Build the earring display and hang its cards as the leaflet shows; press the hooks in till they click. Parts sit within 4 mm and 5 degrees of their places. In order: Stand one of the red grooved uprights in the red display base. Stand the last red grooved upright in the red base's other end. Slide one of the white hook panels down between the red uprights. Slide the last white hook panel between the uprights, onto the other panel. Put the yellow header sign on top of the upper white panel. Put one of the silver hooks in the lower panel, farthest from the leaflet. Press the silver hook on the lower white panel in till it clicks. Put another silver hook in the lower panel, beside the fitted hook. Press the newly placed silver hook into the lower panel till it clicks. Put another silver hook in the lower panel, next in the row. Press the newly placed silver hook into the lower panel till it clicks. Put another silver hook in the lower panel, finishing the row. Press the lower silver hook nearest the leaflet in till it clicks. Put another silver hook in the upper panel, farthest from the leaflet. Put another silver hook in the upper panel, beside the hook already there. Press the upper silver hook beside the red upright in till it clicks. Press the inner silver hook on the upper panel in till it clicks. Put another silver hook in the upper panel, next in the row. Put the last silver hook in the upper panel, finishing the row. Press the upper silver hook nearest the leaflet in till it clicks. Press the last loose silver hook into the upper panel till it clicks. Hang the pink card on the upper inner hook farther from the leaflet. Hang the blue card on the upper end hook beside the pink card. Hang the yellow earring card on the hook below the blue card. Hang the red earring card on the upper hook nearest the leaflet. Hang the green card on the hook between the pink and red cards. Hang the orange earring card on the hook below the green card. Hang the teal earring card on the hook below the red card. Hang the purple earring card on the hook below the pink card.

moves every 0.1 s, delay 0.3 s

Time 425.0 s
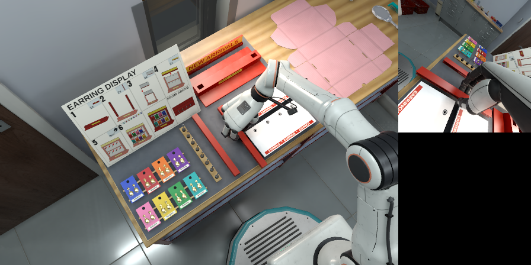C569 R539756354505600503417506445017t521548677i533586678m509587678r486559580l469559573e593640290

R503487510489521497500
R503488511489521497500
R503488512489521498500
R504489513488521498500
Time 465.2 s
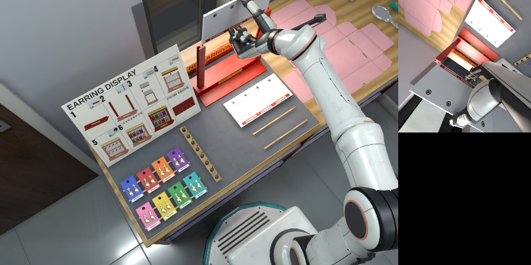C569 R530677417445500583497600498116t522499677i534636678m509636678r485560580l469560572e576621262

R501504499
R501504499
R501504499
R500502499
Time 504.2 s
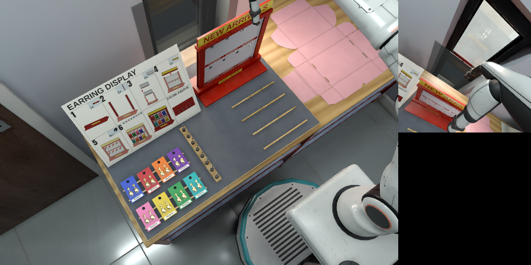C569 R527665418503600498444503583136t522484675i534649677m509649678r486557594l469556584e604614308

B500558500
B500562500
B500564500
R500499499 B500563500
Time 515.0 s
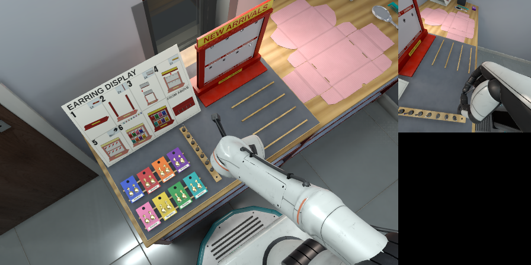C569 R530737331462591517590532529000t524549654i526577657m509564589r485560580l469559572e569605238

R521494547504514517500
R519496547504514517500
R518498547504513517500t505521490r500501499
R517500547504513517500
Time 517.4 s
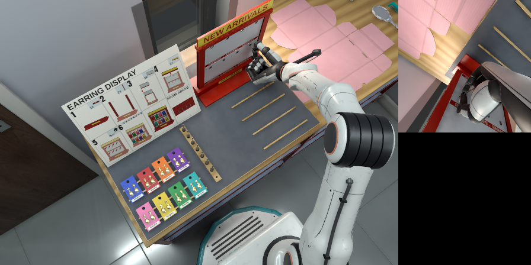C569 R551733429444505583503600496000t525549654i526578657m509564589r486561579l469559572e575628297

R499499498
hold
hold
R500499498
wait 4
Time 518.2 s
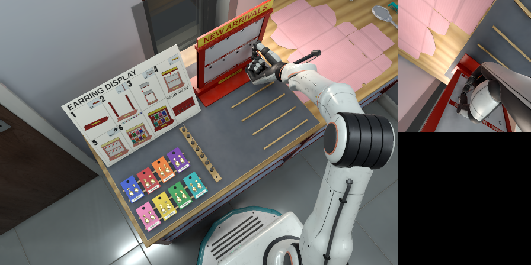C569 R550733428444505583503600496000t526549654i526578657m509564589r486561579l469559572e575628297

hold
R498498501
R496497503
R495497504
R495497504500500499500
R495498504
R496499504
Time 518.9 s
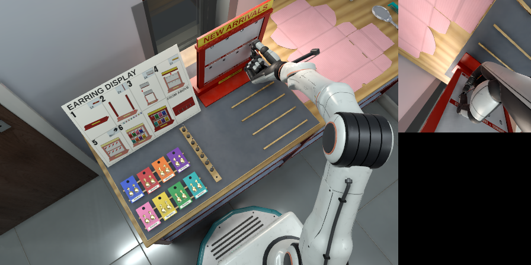C569 R549733430444505583503600496000t526549654i526578657m509564589r486561579l469559572e574629297

R497499504
R497499503
R499499502
hold
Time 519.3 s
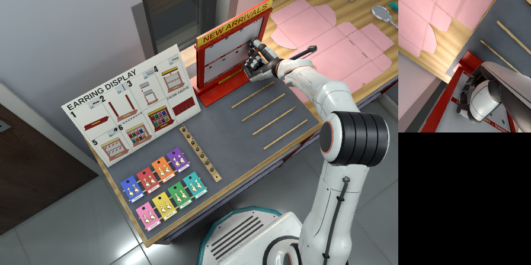C569 R547732432444506583504600495000t526549654i526578657m509564589r486561579l469559572e573630298

R499499500
R497499499t502521490
R498500500
R499501500
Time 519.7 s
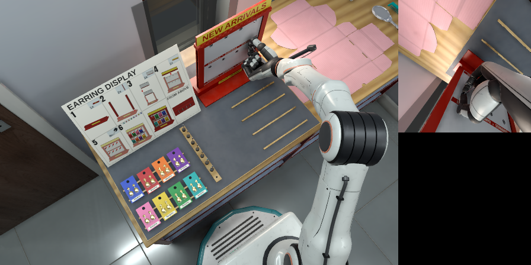C569 R547732432444506583504600495000t526549654i526577657m509564589r486561579l469559572e573630298

R499502500
R500503499
R500503498
R501503497
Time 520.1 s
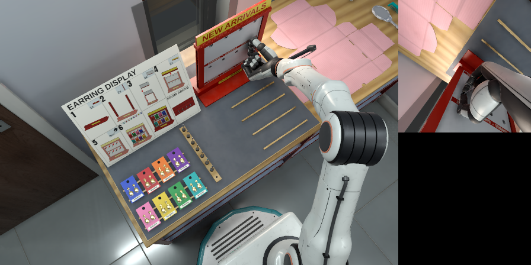C569 R547733432444506583504600496000t525549654i526577656m509564589r486561579l469559572e573630299

hold
hold
hold
R499502499t501511495i502490495
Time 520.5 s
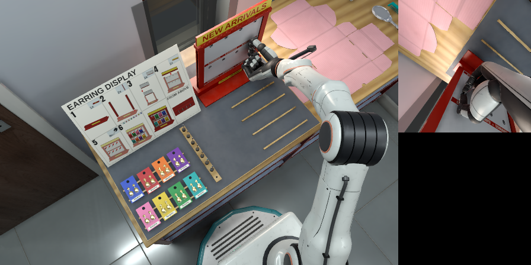C569 R547733432444506583504600496000t525549655i526577657m509564589r486561579l469559572e573630298

R499501500t500501500i500499500
R499500500t500499500i500501500
Rt500499500i499502500
Rt500499500i500502500
Rt500498500i499503500
Rt500492501i499511500m500498506r500498505l501498504
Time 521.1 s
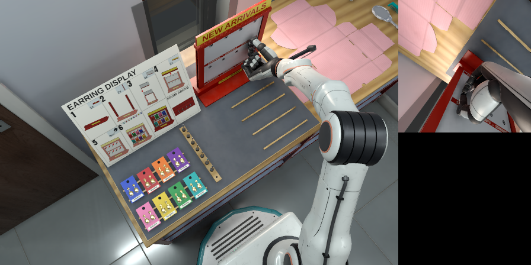C569 R547733432444506583504600496003t525547655i526578657m509564589r486561579l469559572e573630299

Rt499492501m500497510
Rt499492500m500497511r500498510l501498508
Rm500500509r500499507l501499506
R500498498t499497499m500501506r500500505
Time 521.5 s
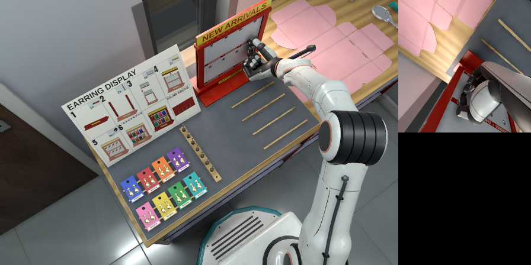C569 R547733432444506583504600495010t525542655i525585657m509563592r486559582l469558574e573630299

R502499496m500501504r500500503l500500502
R504499494500500501500t500501500m500500503r500500503l500500502
R506499492t501505500l500500502
R506501492t501506501r500499502l501500502
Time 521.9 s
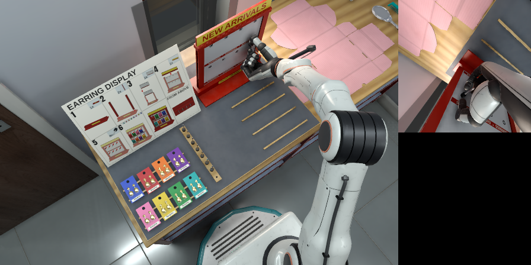C569 R547733432444506583504600496018t524537654i525590657m509562603r486558590l469556581e573630298

R504503494t500505500r500499502
R500504499t500503500l501499501
R497504503
R496504504
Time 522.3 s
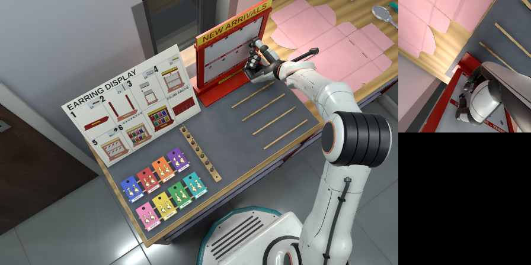C569 R550734430444506583503600495013t524541655i525590657m509562605r486558593l469556583e574629298

R496504503
R495506504500499500500
R494508505t501503501
R494510505t501504502
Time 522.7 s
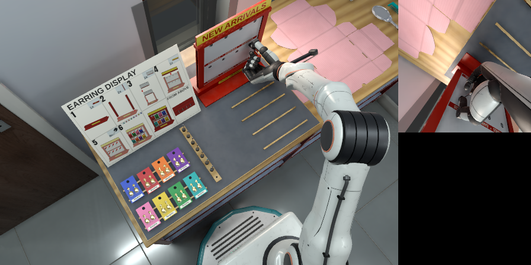C569 R549735431444505583503600496013t524542654i525590657m509562605r486557594l470555584e574631299

R493511506t502506502
R492512506t502508502
R491512507t503511502
Rt503513502
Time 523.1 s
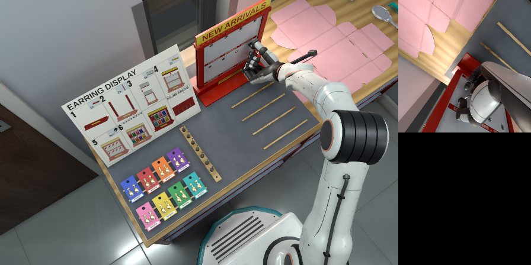C569 R549736431444504582503600497017t523537654i525590657m509562605r486557594l470555584e574632301

Rt503515501
Rt504518501
Rt504520500
Rt504521499
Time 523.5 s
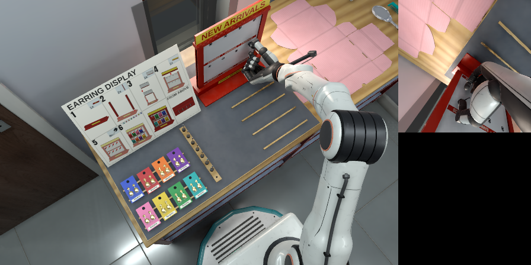C569 R549737431444503582502600497020t523534655i525590657m509562605r486557594l470555584e574633301

Rt504522497
Rt504523496
Rt505523495
Rt505524495
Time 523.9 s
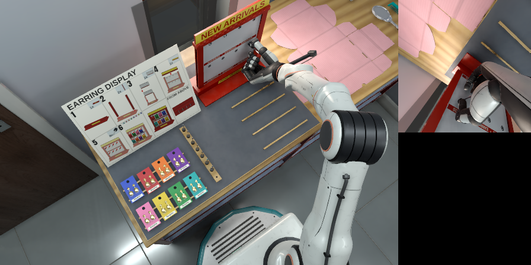C569 R549736431444503582502600498018t523537655i525590657m509562605r486557594l470555584e574632301

Rt505523497
R492515506
Rt505519498i499504500
R492514505t504515499i498506500
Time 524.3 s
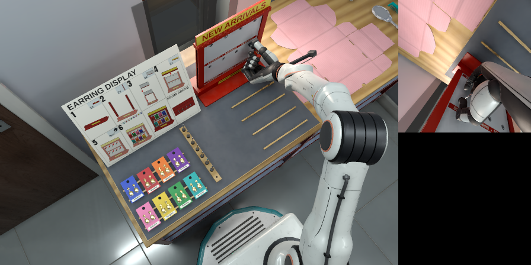C569 R549736431444503583502600498015t524540653i525590657m509562605r486557594l470555584e574632301

R493512505
R494509504t504515499i500503499
R496504502t504514499
R498500499t504513500
R500497497t503511500
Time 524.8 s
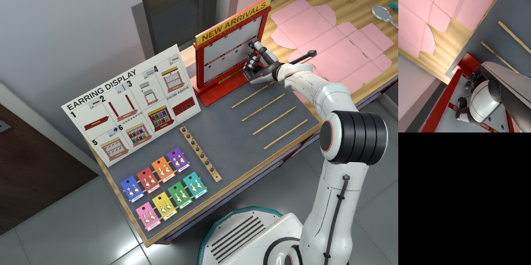C569 R549736431444504583503600498018t524539653i524596657m509562606r486557594l470555584e574632300

R502496493499499499500t502507500
R503495487499498497500t501504500
R502495477498495493500t500500499
R499495468498491488500t498496500
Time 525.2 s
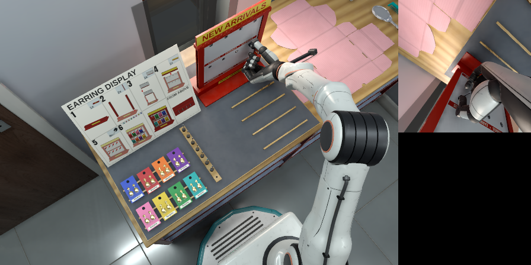C569 R549734430443505582503600496011t527547655i524596656m509562606r486557594l470555584e574629298

R495496461497488484500t497491500
R491497457496487482500t497490500
R489498455496486481500t498492500
R487499456497486481500
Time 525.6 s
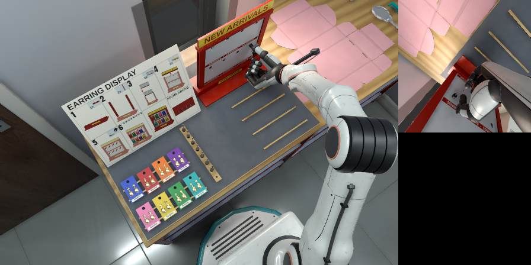C569 R549733419437516576517598494011t526546654i524596656m509562606r486557594l470555584e573622289

R486500459497487482500
R486500460496487483500
R486499462496488483500
R486499464496488484500
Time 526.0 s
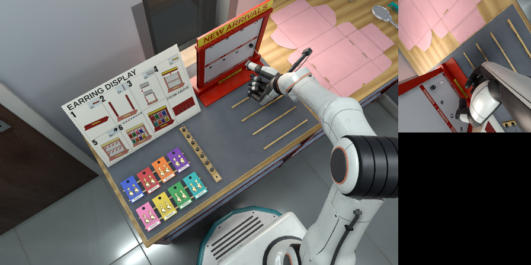C569 R544734399431538562545589496020t524537654i524596656m509562606r486557594l470555584e569614277

R485500463496488484500
R484501462496488483500
R483501460497487482500
R482502459496486482500
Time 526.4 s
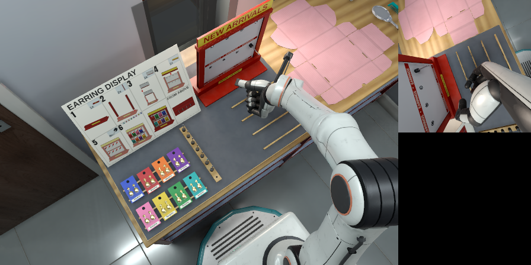C569 R538735382433558547566575502020t524537654i524596656m509562606r486557594l470555584e566610266

R481502457496486481500
R480502457496486480500
R480503456496486481500
R480505456496485481500
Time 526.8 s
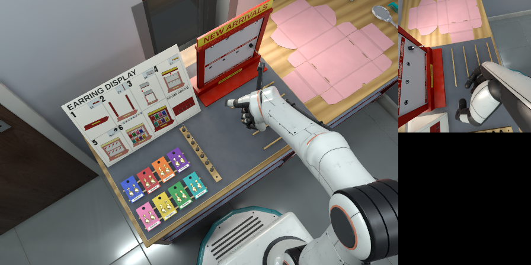C569 R532737364444576531582555513020t524537654i524596656m509562606r486557594l470555584e563607256

R480505456496485480500
R479506456495486480500
R479508458495486482500
R480510459496487482500
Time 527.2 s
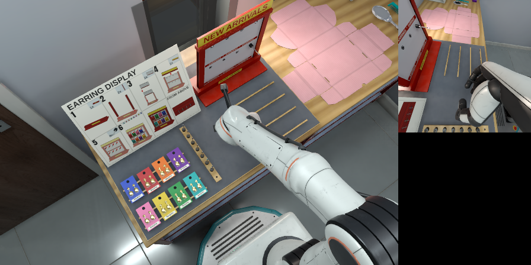C569 R524739344464592518591530530020t524537654i524596656m509562606r486557594l470555584e560606251

R484511464496488484500
R486511471496490487500
R490511479497492490500
R493510485497494493500
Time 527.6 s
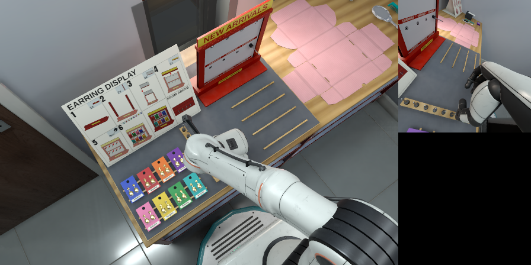C569 R517743326489599509589505546020t524537654i524596656m509562606r486557594l470555584e552608251

R496507491498496496500
R498504495499498498500
R500502497499499499500
hold
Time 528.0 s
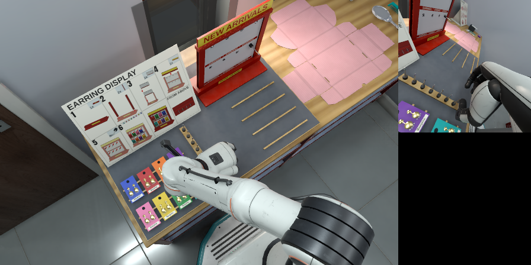C569 R514748317503600505583495555020t524537654i524596656m509562606r486557594l470555584e545610253

hold
hold
hold
R502500500
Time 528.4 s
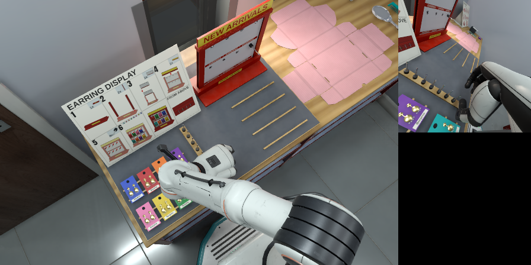C569 R513749316505600504582494557020t524537654i524596656m509562606r486557594l470555584e544610253

R503500501
R502500501
hold
hold
hold
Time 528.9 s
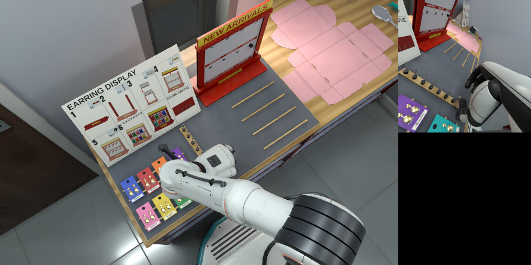C569 R514749316505600504582494557020t524537654i524596656m509562606r486557594l470555584e544610253

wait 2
R501505500t500508500i500496500
R501512500
R501520500i500496500
R501525500t501501500i501496500
R501526500i500496500
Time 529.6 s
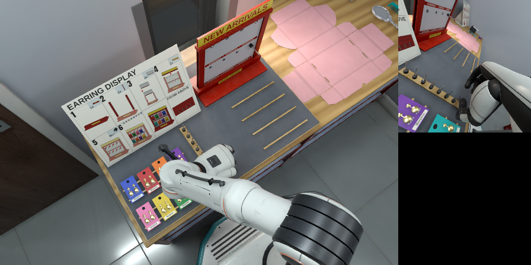C569 R514752316505600504582494557014t524543655i524594656m509562606r486557594l470555584e542611255

R501524500i500496500
R501519500t500502500i500496500
R501512500t500503500i501495500
R501505499t500504500
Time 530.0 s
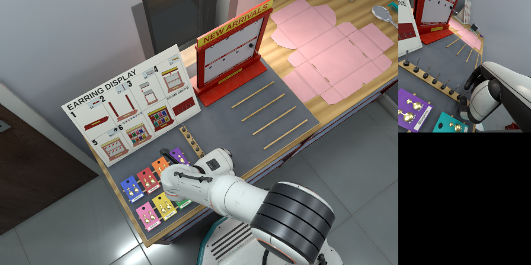C569 R514763317505600504582494557010t525544655i525590656m509562605r486557594l470555584e534615260

R501501499t500503500i501495500
R501500500t500503500i500495500
Rt500503500
Rt500503500i500495500
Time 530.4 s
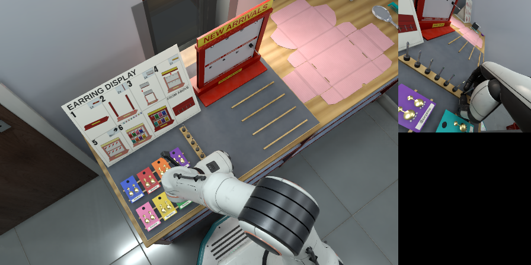C569 R514767316505600504582494557004t525547655i526585656m509562605r486557594l470555584e532617261

Rt500499500i500498500
Rt500506497i501493497m500500498r500500498l500500499
Rt502514493i503487492m500499495r500500496l501501496
Rt503520490i504482489r500500496
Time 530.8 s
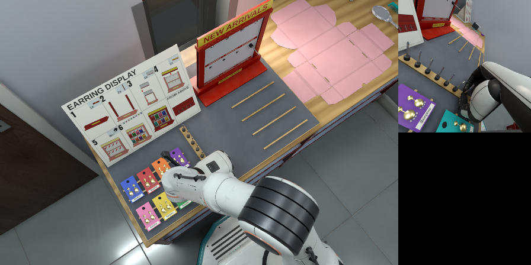C569 R514767317505600504582494557001t525549655i526581657m509562605r486557594l470555584e532617261

Rm500500495r500500496l501501496
Rt503521490i503483491m500500495r500500496l501501496
R501497500r500500496
R502494500500501501500m500500496r500501496l500501497
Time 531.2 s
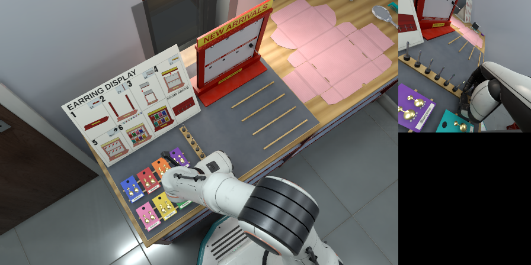C569 R514767317505600504582494557000t524550654i526578655m509561600r486557590l470556580e532617261

R506488503501502503500t504521489i500483490m500500496r500501496l500501497
R511481506501504506500
R518475511502508511500t506521489m500501496r499501496l500501497
R525472517503511515500
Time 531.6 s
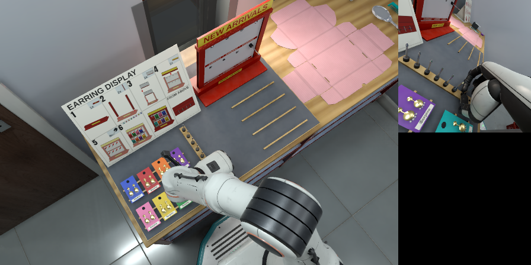C569 R514764317503600504583495556000t522551655i530578656m509561595r486557585l470558576e535615260

R529473523503512517500
R531475528504513518500m500502498r500502498l500501499
R530478532504514519500
R528481534504514519500
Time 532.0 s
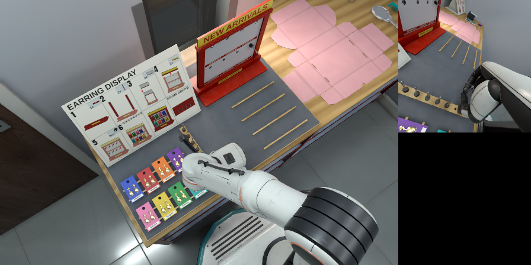C569 R523753325483598508589512543000t524550655i526578656m509562591r486558581l469559573e553608253

R524483537504514518500r499502499
R522485539504515518500
R520486540504515518500
R518489539504514518500
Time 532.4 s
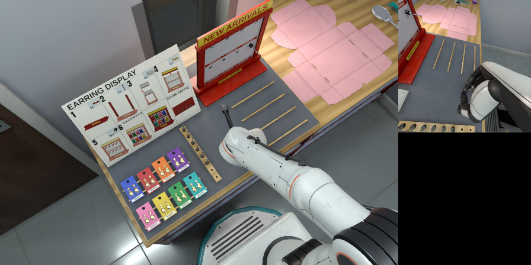C569 R533744340457588519589538525000t525550655i526578656m509564589r486560580l469560572e565606247

R515490539504513517500
R512492539504513517500
R510494538504512516500
R508496536504511515500
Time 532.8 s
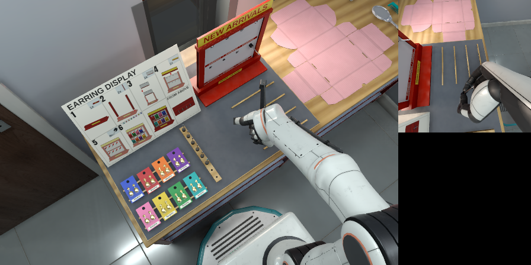C569 R540738359440572534579561510000t525550655i526578656m509564589r485561579l469560572e567606252

R505496535503511515500
R503497535503511515500
R501498536503512516500
R500499536504512517500
